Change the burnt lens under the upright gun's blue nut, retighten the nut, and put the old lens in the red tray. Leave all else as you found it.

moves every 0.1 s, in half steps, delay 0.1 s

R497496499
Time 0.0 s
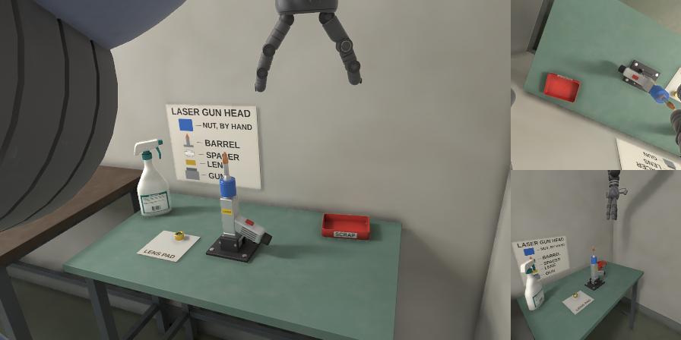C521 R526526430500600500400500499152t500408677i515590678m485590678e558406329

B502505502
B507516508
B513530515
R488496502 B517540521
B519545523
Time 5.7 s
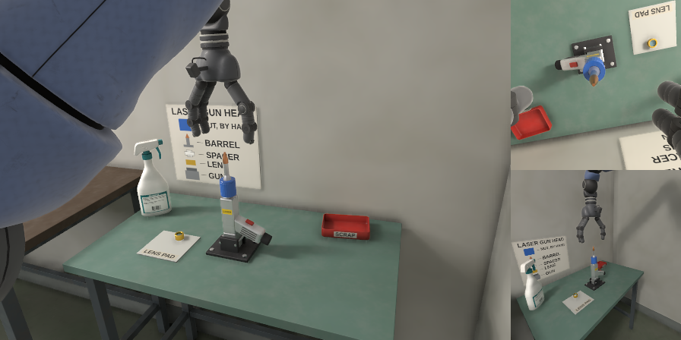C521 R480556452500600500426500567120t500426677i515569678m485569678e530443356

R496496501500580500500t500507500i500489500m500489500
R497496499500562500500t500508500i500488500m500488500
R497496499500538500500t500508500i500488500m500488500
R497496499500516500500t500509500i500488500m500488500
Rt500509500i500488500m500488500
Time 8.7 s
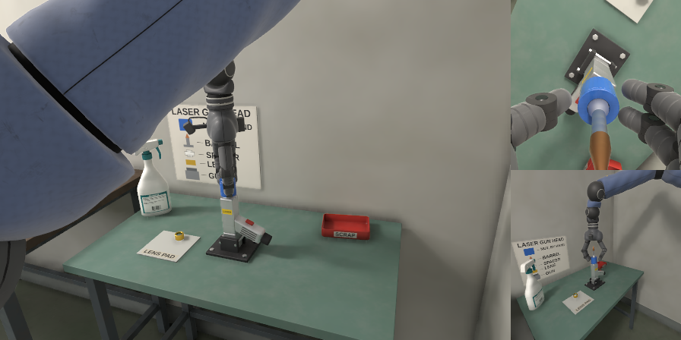C521 R480587450500600500487500599048t500464676i515535678m485535678e538460366

hold
R499498498t500504500i500495500m500495500
Rt500506500i500495500m500495500
Rt500506500i500495500m500495500
Ri500495500m500495500
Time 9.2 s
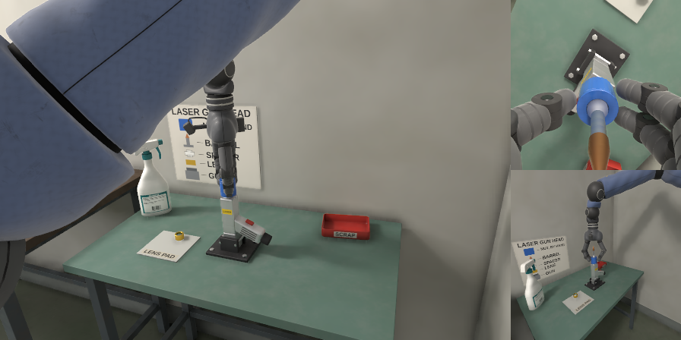C521 R480587450500600500487500599035t500470677i515528678m485528678e538460366

Rt500502500i500495500m500495500
R497498499500498500500t500500499i500495500m500499500
R499498498500486500500t500513495i500492497m500491497
R498498497501472497500t500525490i500483494m500483494
R498496497502456499500t500534485i500476490m500476491
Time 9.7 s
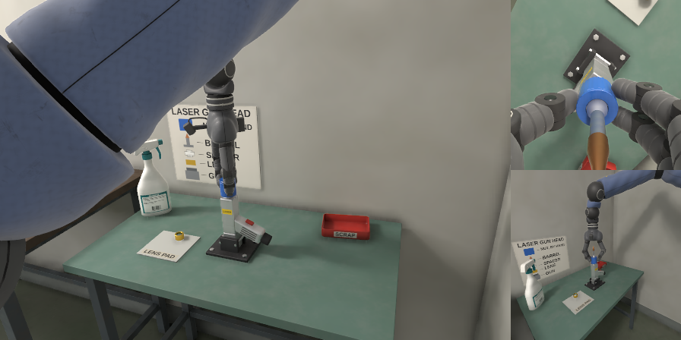C521 R480588450500600500479500598028t500473676i515524678m485524678e538460366

R499496498500440500500m500477491
R500496500500424500500i500475490m500476490
R500494500500412500500e493492500
R498494501500408500500m500476491
R498496501502406499500
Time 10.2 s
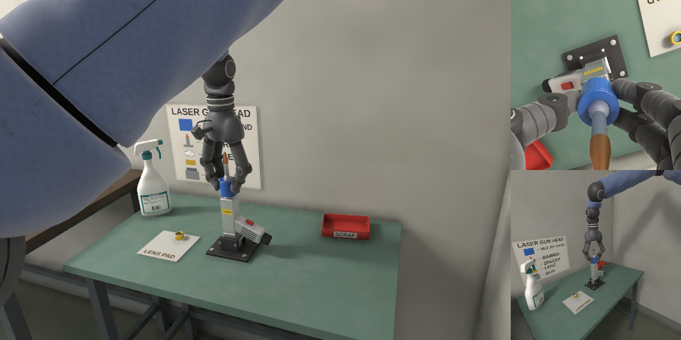C521 R481588450500600500423500563026t500475676i515524678m485524677e536456365

R497496499502406499500
R497494499500406500500
R498494501500408500500
R497496499502406499500
R497496499502402499500
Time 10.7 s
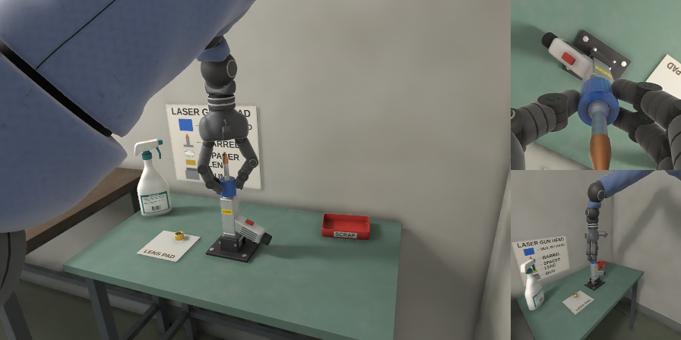C521 R481588451499600500402499479026t500475676i515524678m485524678e531451365

R497496499502402499500
R497496499500404500500
R497496499500404500500
R494496499502404499500
R496496498502404499500
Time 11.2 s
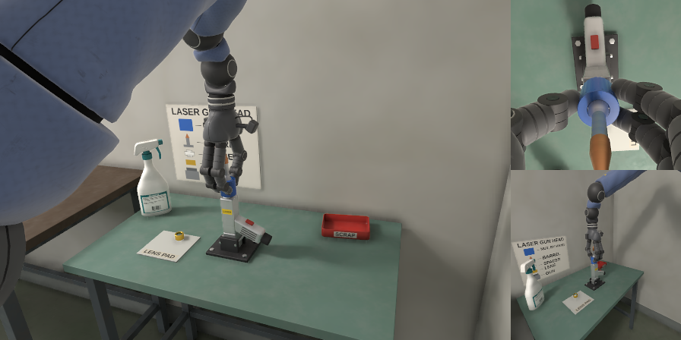C521 R481587451499600500459499409026t500475676i515524678m485524678e525444365

R496496498502404499500
R496496498500404500500
R496496498500402500500
R496496498502402499500
R496496498502402499500
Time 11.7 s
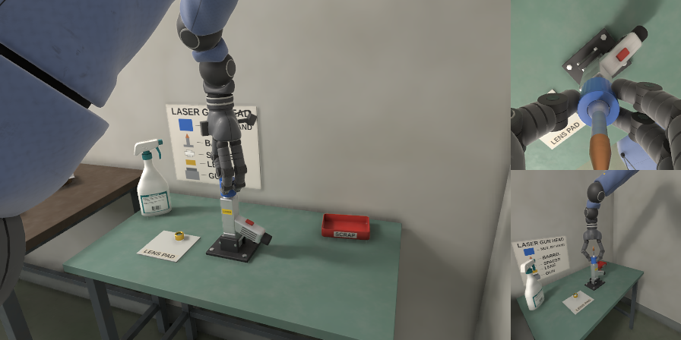C521 R480587451500600499550499413026t500475676i515524678m485524678e516437366

R498496497500404500500
R498496497501404502500
R498496497501404502500
R498496497500406500500e486494504
R498496497500408500500e501502504
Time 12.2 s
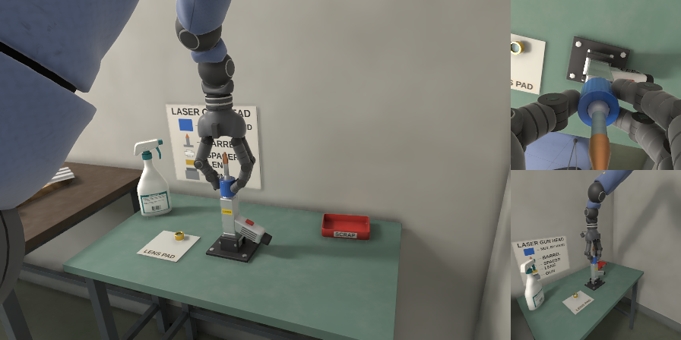C521 R480587451500600499599500487026t500475676i515524678m485524678e507431366

R498496497501406502500e507504503
R498496497500412500500e517512501
R498496497500424500500e543532500
R499496498500444500500e555538500
R499496498500470500500
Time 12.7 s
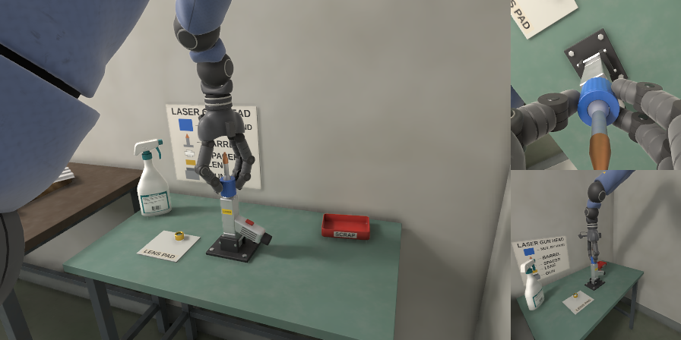C521 R480587450501600499578500563026t500475676i515524678m485524678e510433366

R499496498500492500500
hold
hold
R497494499t500519493i500485495m500485495e517514503
R497494499500502500500t500503499i500497499m500497499e527522501
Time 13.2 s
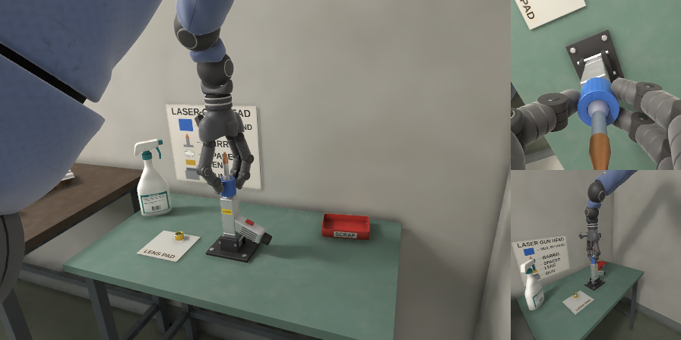C521 R480587450501600500573500569026t500475676i515524678m485524678e514435366

R499494498500512500500t500499500i500501500m500501500e537532502
R497494499500524500500t500498500i500502500m500503500e550546503
R497494499500546500500t500497500i500503500m500503500e551550505
R497496499500566500500i500503500
R497496499500580500500m500502500
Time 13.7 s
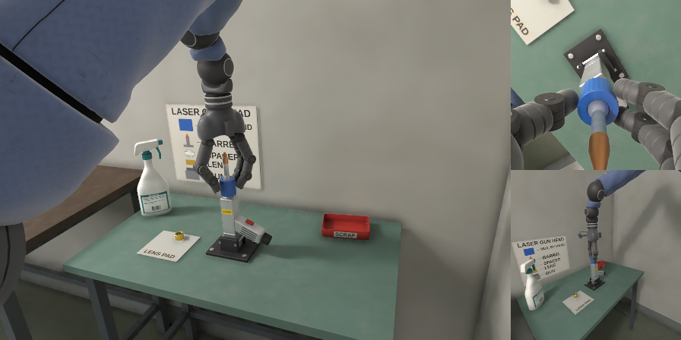C521 R480587451500600499588500547033t500471676i515527678m485527678e524444366

R497496499500590500500i500502500
R499498498500592500500t500499500
R500498500500594500500m500501500e526532507
R500498500500594500500t500499500
R500496500500594500500t500499500
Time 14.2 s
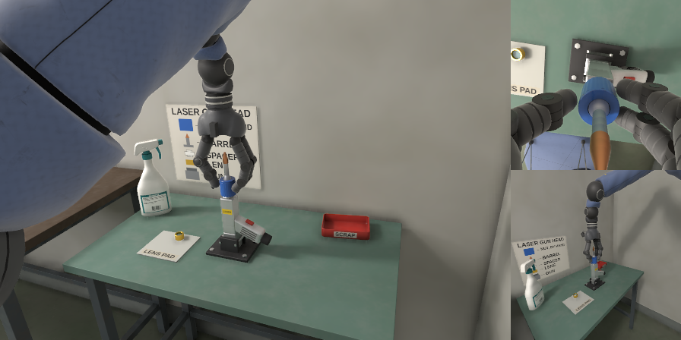C521 R480587451500600499593500462037t500470676i515529678m485529678e530451366

R497496499500592500500
R499498498500594500500
R499498498500594500500e522532505
R501496497500594500500
R502496499500592500500
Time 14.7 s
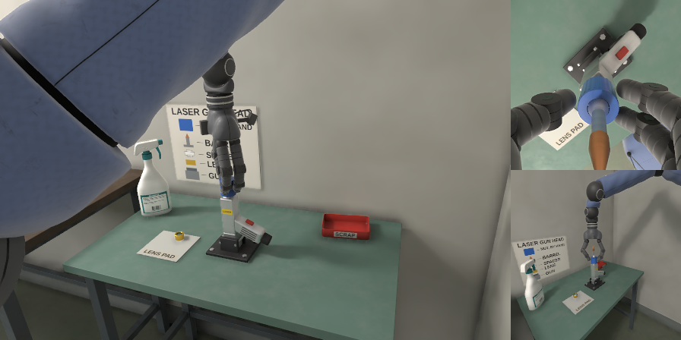C521 R480587451499600500528500404038t500469677i515529678m485530678e536457366

R501496497500590500500e507512503
R499498498500588500500
R499496498500588500500
R501498497500590500500
R499498496500592500500
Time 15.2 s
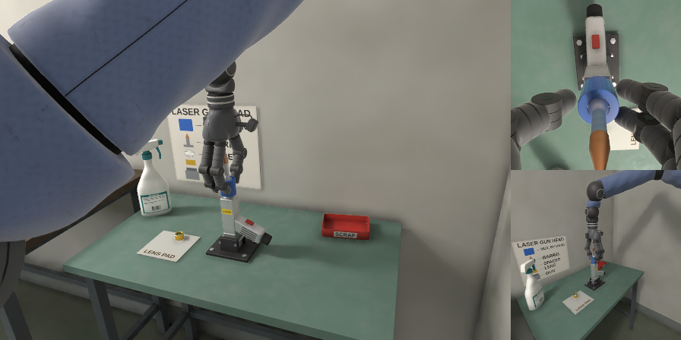C521 R481587451499600501444500417038t500469677i515529678m485530678e539461366

R498496497500594500500
R498496497500594500500
R498496497500594500500
R499496498500594500500e513526506
R501498497498592501500
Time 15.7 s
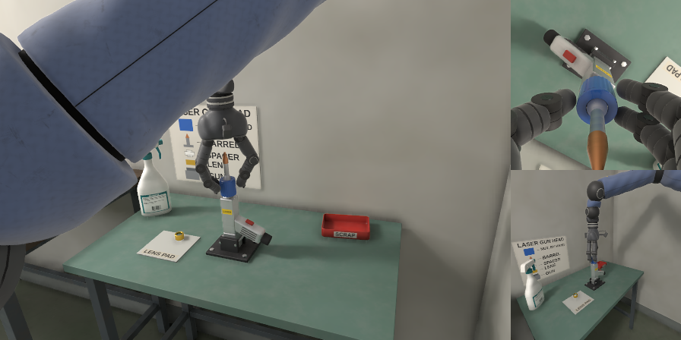C521 R480587451500600501400500492038t500469677i515529678m485530678e541464366

R498498497498592501500
R498496497500594500500
R498496497502594499500
R497496495500594500500e511522505
R495498496500594500500
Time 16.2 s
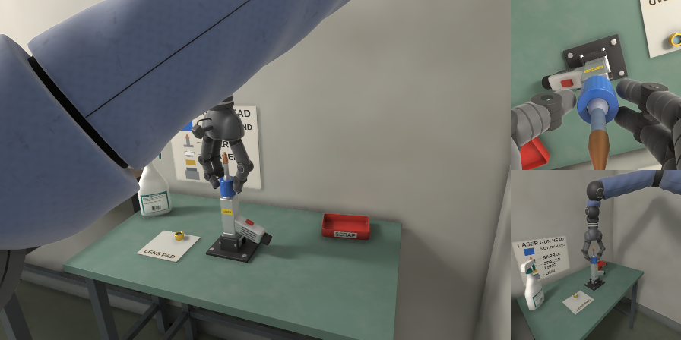C521 R481587450501600501432500574038t500469677i515529678m485530678e543469367

R496498498500592500500
R497496499501592502500
R498496497501592502500
R498498497500582500500e494490502
R497498499500562500500
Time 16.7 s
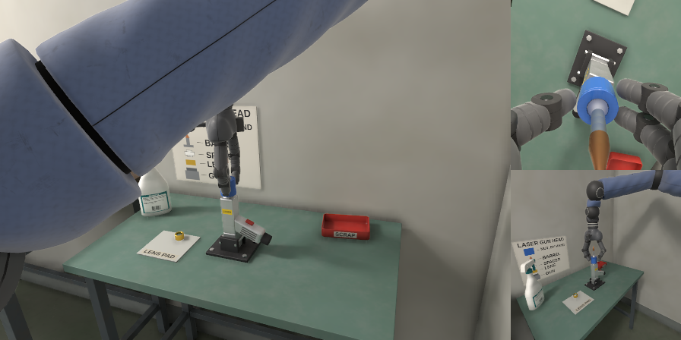C521 R480587450500600500514500599038t500469677i515529678m485530678e545472368

R496494501500534500500
R499496498
hold
hold
R498498497t500505500i500495500m500495500
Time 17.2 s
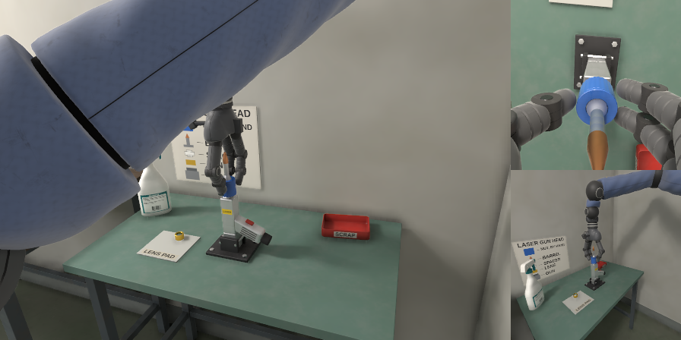C521 R480587450501600500536500593038t500469677i515529678m485530678e543470368

hold
R499498496t500505500i500495500m500495500
R499498496500496500500t500499500i500495500m500495500
R499498498500472500500t500503499i500497499m500497499
R499498498500446500500t500510497i500492498m500493498e492486498
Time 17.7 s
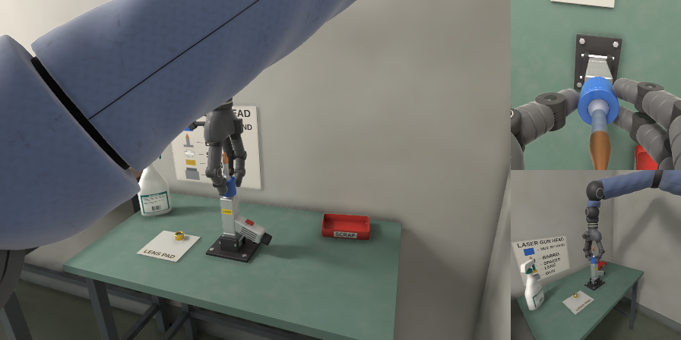C521 R480587450500600500531500595031t500472677i515526679m485525678e544470368

R499498496500426500500t500517494i500488496m500489496
R499496496502412499500t500518494i500487496m500488496
R501496497502408499500t500517494i500486495m500486495
R500496500500408500500
R500496500499408498500
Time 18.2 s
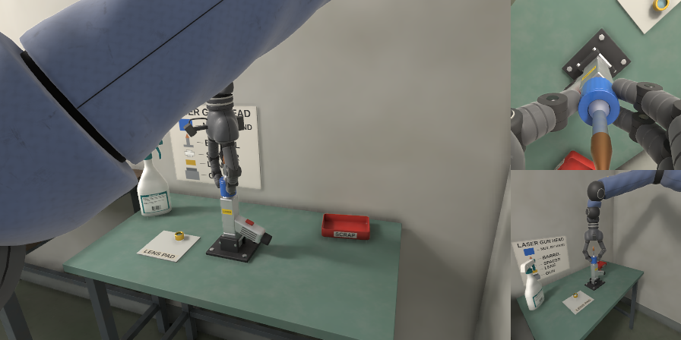C521 R480587450500600501456499590027t500475676i515524678m485524678e542465366

R499496498501408497500
R499496498500408500500
R499496498500408500500
R499496498500408500500
R499496498500406500500
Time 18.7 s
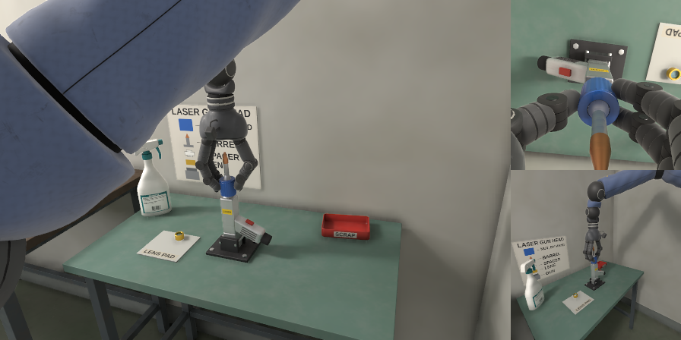C521 R481587450500600501403500523027t500475676i515524678m485524678e538460365

R497496499502406499500
R497496499502404499500
R497496499500404500500
R496496498500404500500e488488503
R496496498500404500500
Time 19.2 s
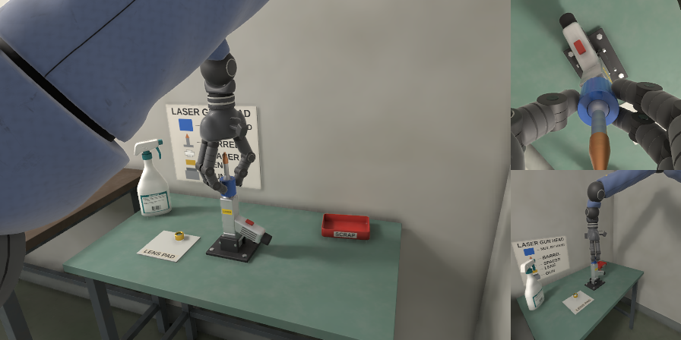C521 R481587451499600500423499436027t500474676i515524678m485524678e534454365

R496496498502404499500
R496496498502404499500
R496496498500404500500
R498496497500404500500
R497496495500404500500
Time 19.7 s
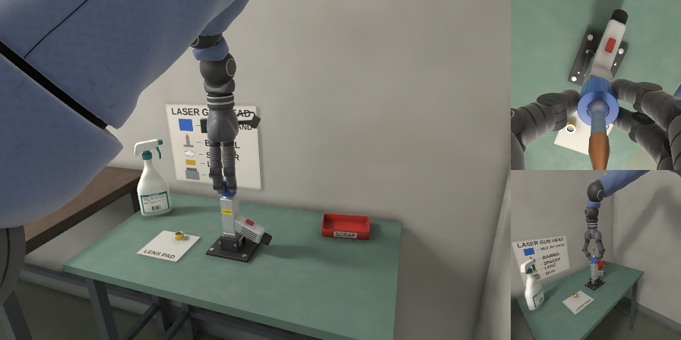C521 R480587451499600500504500400027t500474676i515524678m485524678e528447365

R497496495502404499500
R497496495502404499500
R497496495500404500500
R497496495500404500500
R497496495500404500500
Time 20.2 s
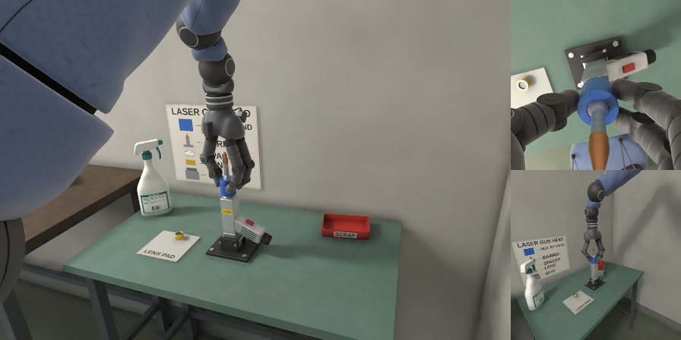C521 R480587451500600499583500444027t500474676i515524677m485524677e520440365

R497496495500406500500e477486505
R498496494500404500500
R498496494500402500500
R498496494500406500500e476486507
R499496496500418500500e514512503
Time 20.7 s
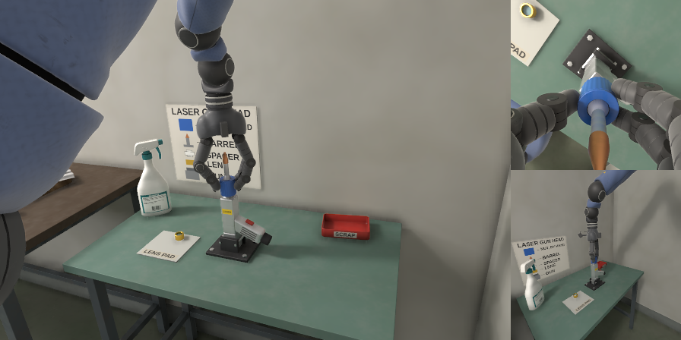C521 R480587451500600499594500533027t500474676i515524678m485524678e512434365

R499496496502436499500e547538502
R499496496500462500500e540532502
hold
hold
hold
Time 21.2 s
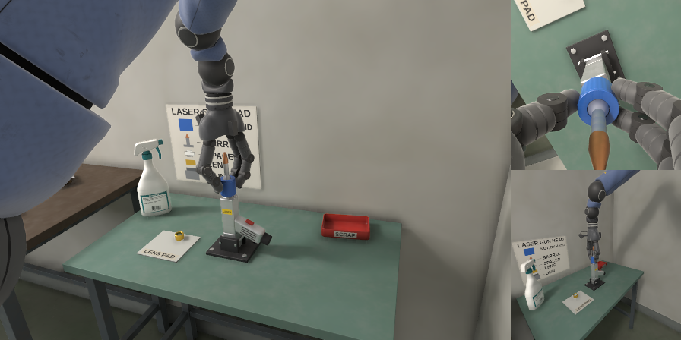C521 R480587450500600499574500567027t500474676i515524678m485524678e517438365

Rt500509497i500493498m500493498e512512504
R498494497500502500500t500499500i500499500m500499500e521520503
R498494497500512500500t500498500i500501500m500501500e533532502
R498496497500526500500t500497500i500502500m500503500e547548505
R499496498500548500500t500497500i500503500m500503500e550552507
